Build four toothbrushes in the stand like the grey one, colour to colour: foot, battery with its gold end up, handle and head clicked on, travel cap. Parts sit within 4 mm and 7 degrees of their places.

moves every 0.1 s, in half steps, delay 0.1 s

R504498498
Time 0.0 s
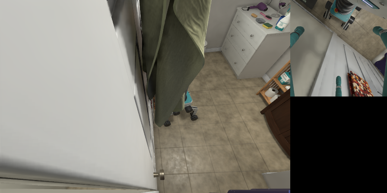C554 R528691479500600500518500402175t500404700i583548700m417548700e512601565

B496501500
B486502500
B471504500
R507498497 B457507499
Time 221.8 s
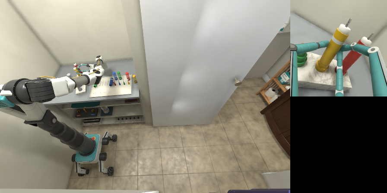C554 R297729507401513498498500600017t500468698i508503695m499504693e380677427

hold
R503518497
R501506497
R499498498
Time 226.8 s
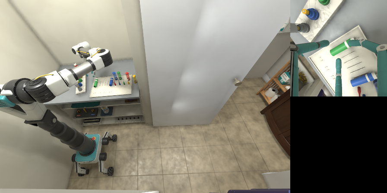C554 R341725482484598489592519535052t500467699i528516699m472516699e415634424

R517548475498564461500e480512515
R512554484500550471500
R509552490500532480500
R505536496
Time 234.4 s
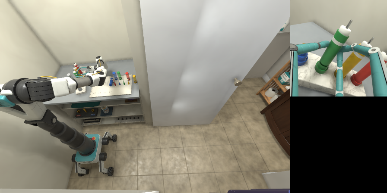C554 R301727492402514483482500598017t500470698i505505694m496506693e389678423

R502522499
R505528498
R505534498
Rt500552479i462478474m532478476
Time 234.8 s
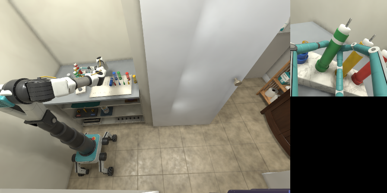C554 R301729492402512482482500598017t500468698i508503694m499504693e385678424

hold
R503518497
R501506497
R499498498503500497500
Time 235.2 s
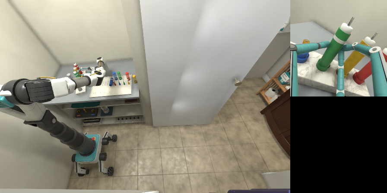C554 R301730491402512482482500598018t500471697i508506694m501507692e385679424

R497492499
R497492497
hold
hold
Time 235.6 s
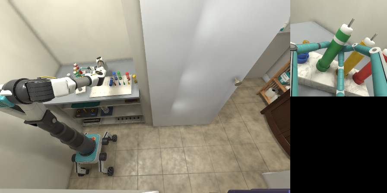C554 R301729491403514482482500598018t500472697i506507694m500508693e387679423

hold
Rt500537487i471479482m524480484
Rt500513497i490492495m509493495
Rt500499500i500499500m500499500
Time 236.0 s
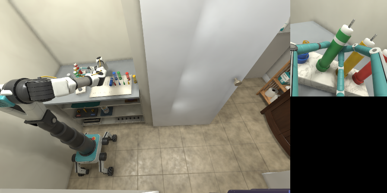C554 R301729492403514482482500598018t500472697i506508694m499508693e388679423

Rt500498500i501500500m499500500
Rt500498500i501500500m499500500
Rt500499500i502500500m499501500
Rt500496500i506502501m494503501
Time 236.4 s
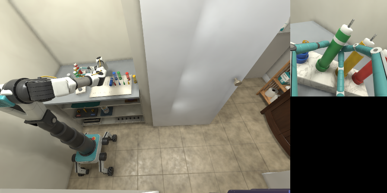C554 R300729492403514482482499598023t500468697i509510695m497509693e388679423

Rt500493501i516506503m483506504
Rt500493502i516506504m480506505
Rt500497502i512504503m484504504
Rt500501501m491502502
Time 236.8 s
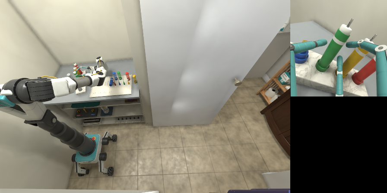C554 R300729492403514482482499598052t500461699i525515699m477515698e388679423

Rt500503500
Rt500504500i501501500
Rt500504500
Rt500504500m499500500
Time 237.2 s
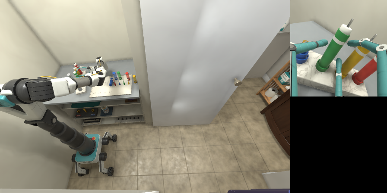C554 R300729492403514482482499598053t500465699i527516699m473516699e388679423

Ri501500500
hold
R516494502
R544490507e505482511
R581480510498500490500e532466508
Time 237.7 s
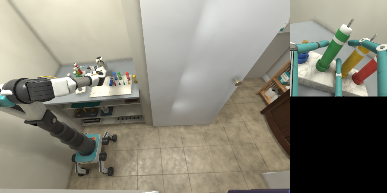C554 R302729492403514482482499598052t500467699i528516699m472516699e388678423

R607470505490498472500e565446500
R624458498483500451500e600424489
R630452488477500434500e611404484
R628448483474504422500e607390481
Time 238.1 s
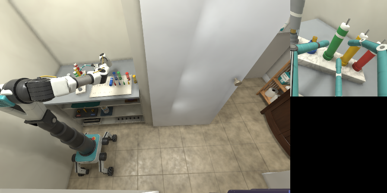C554 R319725493406529481482509598052t500468699i528516699m472516699e402667422

R622450479474508415500e591388484
R615454478476514412500
R610460476479518413500
R609468474484520413500
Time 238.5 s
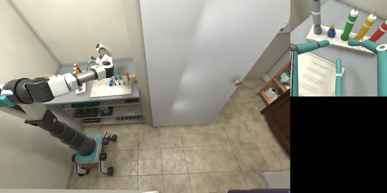C554 R341720490428565478496528596052t500468699i528516699m472516699e417649418

R608476472486524414500
R611488469490526413500
R614504467494528413500
R610530467499528419500e517472488
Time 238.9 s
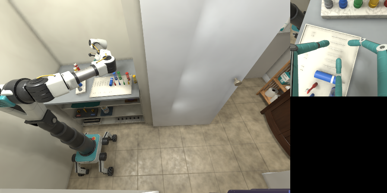C554 R359719486458588479520532593052t500468699i528516699m472516699e422641416

R600562469503526429500
R576582475505520447500
R550584484503510468500
R526566491
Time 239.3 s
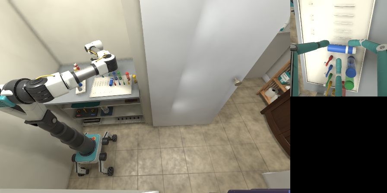C554 R380729481497598482546517587052t500468699i528516699m472516699e424639414

R511538495
hold
R498502496
hold
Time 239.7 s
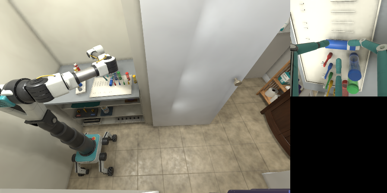C554 R383736480501598483547515587052t500468699i528516699m472516699e423641413

hold
hold
R497516499500502500500
R496534500501504502500
R496552500
